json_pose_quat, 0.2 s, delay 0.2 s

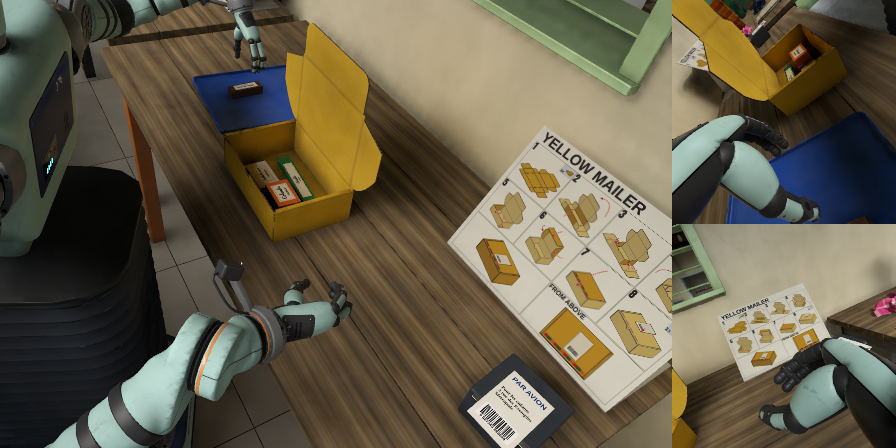R 477 -235 223, 23 88 -42, 97 -26 0, 26, tips 13 20 104, 18 58 105, 4 59 105. L 375 538 132, -7 0 -100, -60 80 4, 62, tips 13 -2 105, 18 -76 105, 4 -77 106. Base. Camera 385 -657 776, 16 69 -70, 99 -11 12
{"right": {"position": [0.477, -0.235, 0.223], "rotation": [0.328, -0.670, -0.514, -0.425], "gripper": 0.026, "thumb": [0.013, 0.020, 0.104], "index": [0.018, 0.058, 0.105], "middle": [0.004, 0.059, 0.105]}, "left": {"position": [0.375, 0.538, 0.132], "rotation": [0.033, 0.315, -0.949, -0.011], "gripper": 0.062, "thumb": [0.013, -0.002, 0.105], "index": [0.018, -0.076, 0.105], "middle": [0.004, -0.077, 0.106]}, "base": [0.000, 0.000, 0.000]}

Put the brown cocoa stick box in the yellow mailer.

{"right": {"position": [0.477, -0.234, 0.223], "rotation": [0.328, -0.669, -0.513, -0.425], "thumb": [0.013, 0.021, 0.104]}, "left": {"position": [0.372, 0.593, 0.073], "rotation": [0.000, 0.225, -0.974, 0.002]}}
